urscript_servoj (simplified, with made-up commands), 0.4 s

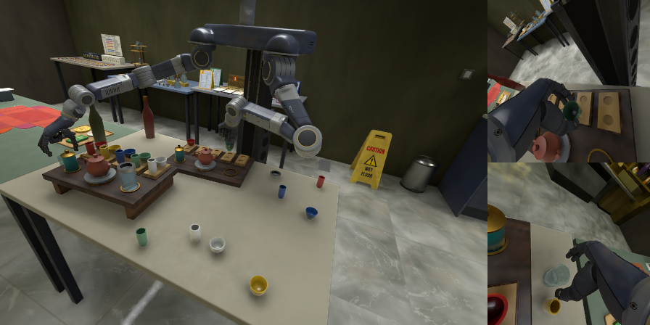R joints 45 69 -84 49 54 -46 27, 674 -391 101, 0 0 -100, 97 -26 0, 69, tips 15 4 125, 24 89 126, 7 89 125, -10 40 66, -21 39 60. L joints 59 49 -125 133 63 -69 -43, 137 39 122, 0 1 -100, 55 83 1, 36, tips 15 -20 124, 24 -71 125, 6 -72 125, -10 -42 56, -22 -42 51. Torso joints 644. Base. Camera 863 653 560, -71 -51 -49, -62 78 9
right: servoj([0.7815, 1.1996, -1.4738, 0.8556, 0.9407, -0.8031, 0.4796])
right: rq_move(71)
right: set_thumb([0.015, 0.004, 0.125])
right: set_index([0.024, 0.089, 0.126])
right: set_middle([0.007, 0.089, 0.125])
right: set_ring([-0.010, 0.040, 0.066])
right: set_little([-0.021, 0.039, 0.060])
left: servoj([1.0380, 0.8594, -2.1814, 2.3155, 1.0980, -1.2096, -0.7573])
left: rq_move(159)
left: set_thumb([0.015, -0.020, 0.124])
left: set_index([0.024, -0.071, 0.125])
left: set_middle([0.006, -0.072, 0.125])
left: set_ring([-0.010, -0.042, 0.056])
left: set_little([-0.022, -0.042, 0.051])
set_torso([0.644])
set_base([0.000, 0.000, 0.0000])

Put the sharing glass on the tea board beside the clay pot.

right: servoj([0.7823, 1.2003, -1.4737, 0.8576, 0.9408, -0.8044, 0.4802])
right: set_thumb([0.015, 0.005, 0.125])
right: set_ring([-0.010, 0.040, 0.065])
right: set_little([-0.021, 0.039, 0.059])
left: servoj([0.8635, 0.7358, -2.2591, 2.2051, 0.9982, -1.1948, -0.8079])
left: rq_move(199)
left: set_thumb([0.016, -0.034, 0.121])
left: set_index([0.023, -0.064, 0.123])
left: set_middle([0.006, -0.064, 0.123])
left: set_ring([-0.011, -0.042, 0.056])
set_base([0.000, 0.000, 0.0001])
